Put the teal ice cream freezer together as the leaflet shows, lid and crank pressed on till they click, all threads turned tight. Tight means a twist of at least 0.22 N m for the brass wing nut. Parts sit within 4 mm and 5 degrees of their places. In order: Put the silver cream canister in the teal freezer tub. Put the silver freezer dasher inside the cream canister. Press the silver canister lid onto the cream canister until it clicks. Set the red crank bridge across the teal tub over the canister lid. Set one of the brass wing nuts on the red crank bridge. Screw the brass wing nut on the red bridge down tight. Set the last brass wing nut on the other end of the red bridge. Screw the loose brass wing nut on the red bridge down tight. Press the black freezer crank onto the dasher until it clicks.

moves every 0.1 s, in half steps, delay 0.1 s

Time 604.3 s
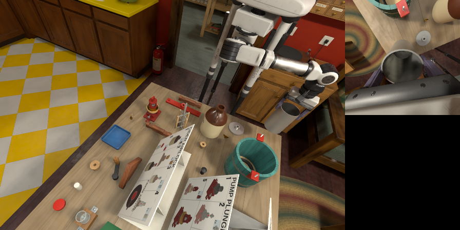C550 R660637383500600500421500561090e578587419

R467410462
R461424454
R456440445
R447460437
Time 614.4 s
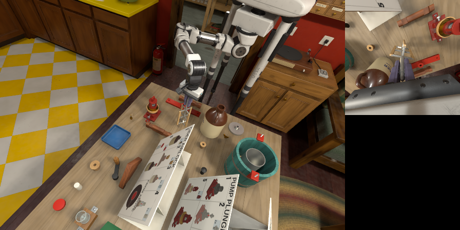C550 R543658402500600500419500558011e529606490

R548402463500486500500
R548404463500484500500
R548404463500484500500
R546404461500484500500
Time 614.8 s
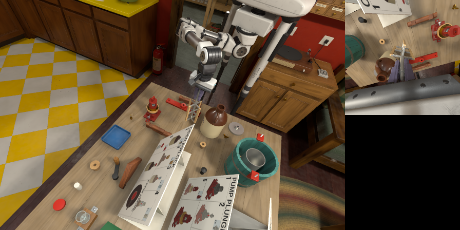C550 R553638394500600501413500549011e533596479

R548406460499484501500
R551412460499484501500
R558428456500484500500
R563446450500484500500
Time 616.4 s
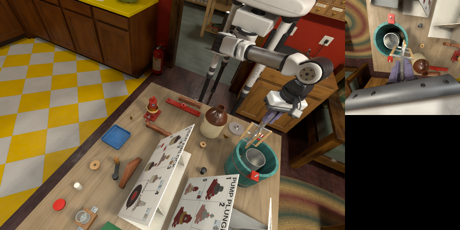C550 R613619345501600501400501507011e576587420

R553524460
R522532480499496499500
R503528494
R500518500
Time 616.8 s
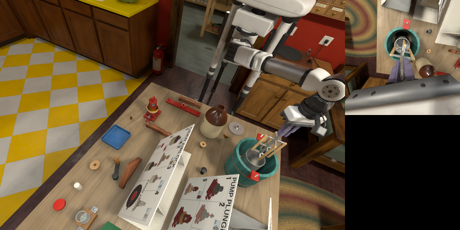C550 R623624338500600500400500502011e582591415

R500508500
hold
hold
hold
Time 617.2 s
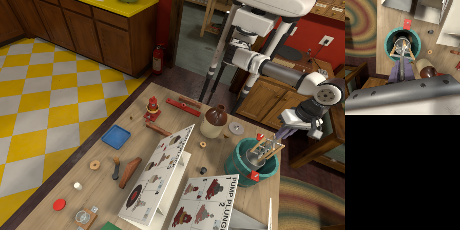C550 R623626338500600500400500502011e582591415

hold
R501516501
R503532503
R500546503
R499550501
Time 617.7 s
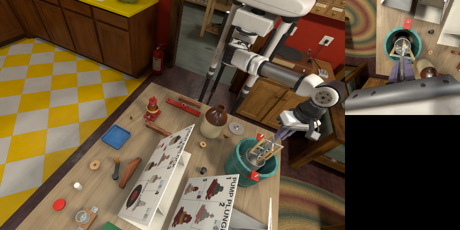C550 R623632338500600500400500502011e580594415

R500566500500498500500
R501584501
R500602500
R500610500
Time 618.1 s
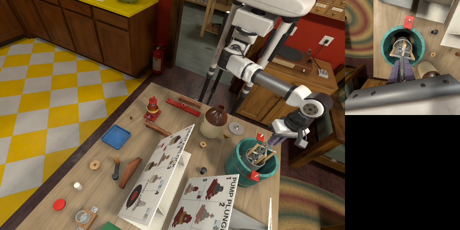C550 R623645338500600500400500501011e576601415

R501604501
R501590501
R499566501
R499544501
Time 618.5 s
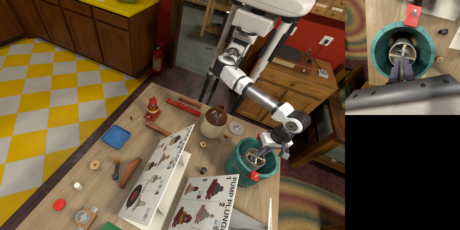C550 R623666338500600500400500501011e574611415

R500520500
hold
hold
R500504500500500500524
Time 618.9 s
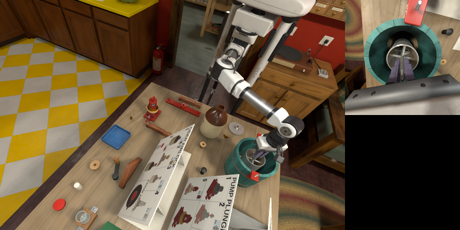C550 R623669338500600500400500501011e574612415

hold
hold
hold
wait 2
R499494501
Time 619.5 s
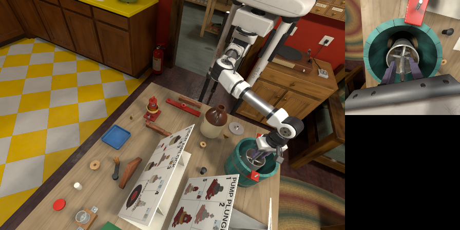C550 R623670338500600500400500501035e574612414

R500468500
R500438500
R500408503
R502402513500500500503
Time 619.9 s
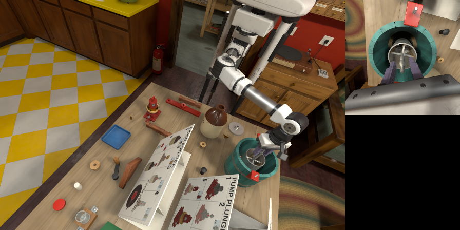C550 R623659338500600500400500501035e574607415

R506432551
R514472592501500499506
R515496616e434478550
R517500620501500499504e440480550
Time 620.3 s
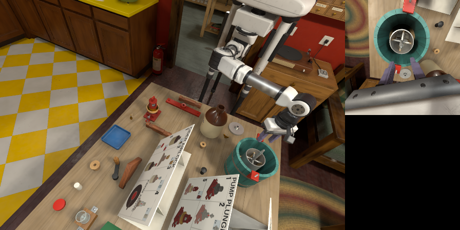C550 R625650353500600499400500501041e566600422

R518502621e444488549
R517506620500500500503
R515516613
R515528605503500500503
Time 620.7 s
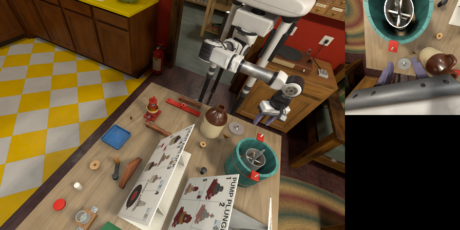C550 R628651377500600499400500501048e556598432

R514544595
R514558586501500499503
R512574573
R511588564501500499503
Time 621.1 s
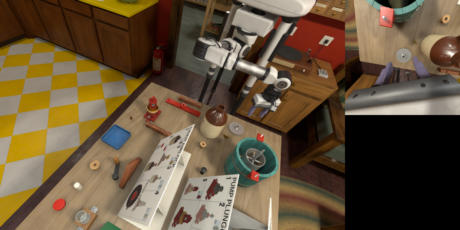C550 R631662394500600499400500501054e551602436

R509600556
R506606551501500499503
R506608545500500500500
R506606540
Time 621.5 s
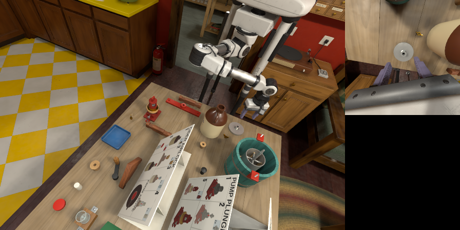C550 R632684404500600500400500501060e549611436

R506592525
R503572511
R500544503
R500524500
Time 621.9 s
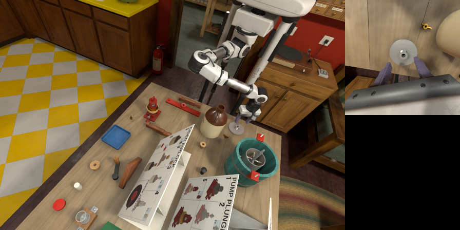C550 R633699408500600500400500501060e549619434

hold
R500504500
hold
hold
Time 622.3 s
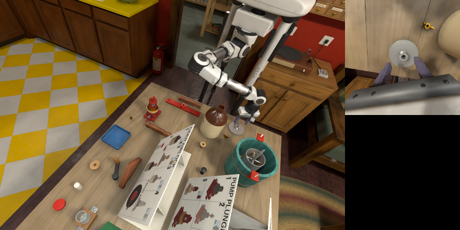C550 R633700408500600500400500501060e549619434

hold
R494524497500500500489
R491548497500500500481
R491560497
R497550500
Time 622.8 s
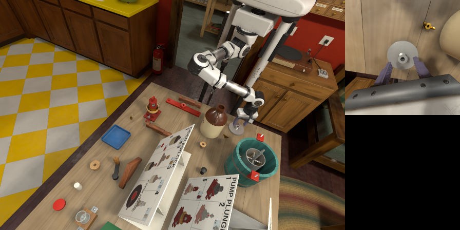C550 R632707407500600500400500501043e550623434

R500532500
R500514500
hold
R500502500500500500460
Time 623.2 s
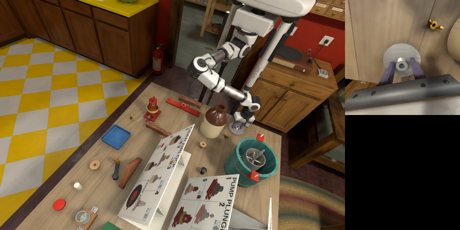C550 R632712407500600500400500501041e550625434

hold
hold
hold
hold
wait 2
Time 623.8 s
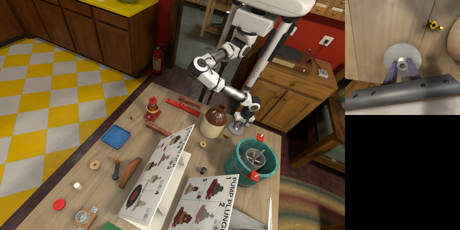C550 R632712407500600500400500501027e550625434

hold
R500472500
R500438497e493470507
R497406489
R497392480
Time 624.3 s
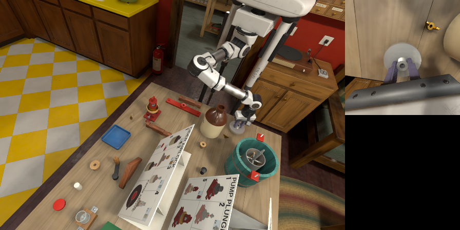C550 R632704407500600500400500501026e549620435

R495386470
R497386463
R495388459
R494388460
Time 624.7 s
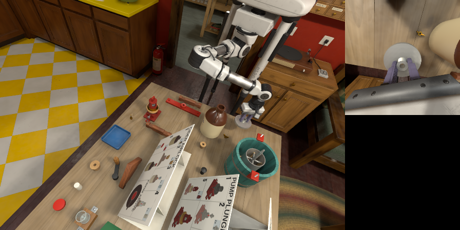C550 R631681401500600500400500501026e549607437

R494388460e507456504
R494390458
R494398452
R494410446
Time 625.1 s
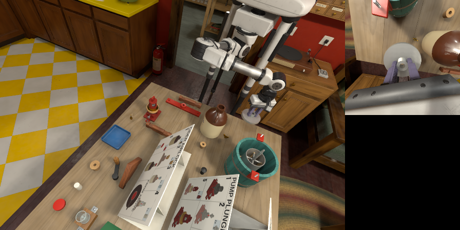C550 R630659393500600500400500501026e551598437

R492428436
R491444427
R488462415500502500500
R488476407
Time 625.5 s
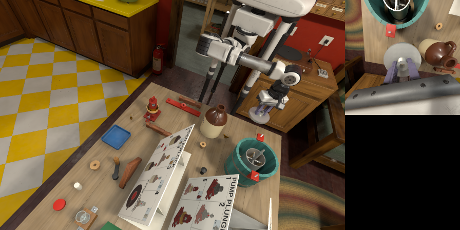C550 R628644379501600500400501501026e556594433

R488494395
R486508388499500501500
R485516384
R483518386
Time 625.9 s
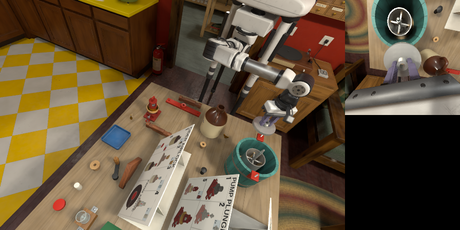C550 R625643358500600501400500501026e566597423

R486514403
R491512427
R495508453
R497506475
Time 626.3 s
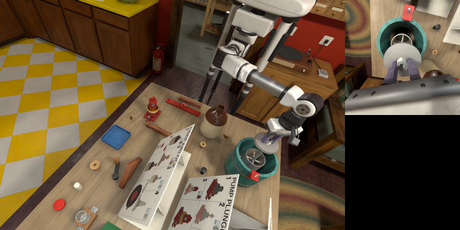C550 R623646340501600501400501502026e575600416

R498502490
R499500496
R500500497
hold
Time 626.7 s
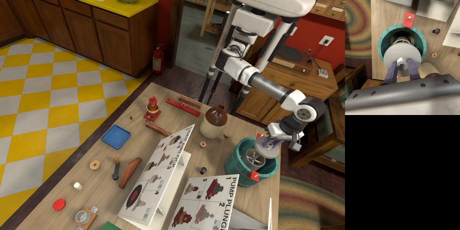C550 R622646338500600500400500501026e576600415

hold
hold
R501514499
R503532500
R503548500
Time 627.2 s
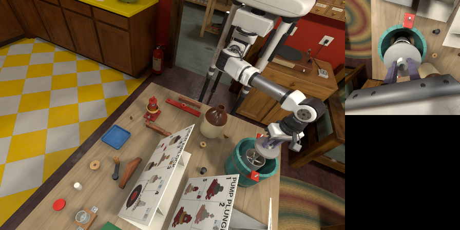C550 R622648338500600500400500501026e576601415

R500556500
R500558500
R500560500
R500558500
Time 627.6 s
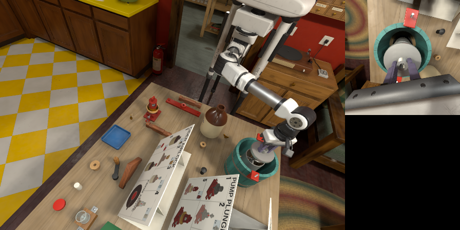C550 R623659338500600500400500501026e575607415

R500556500
R500546500
R500536500
R501530501
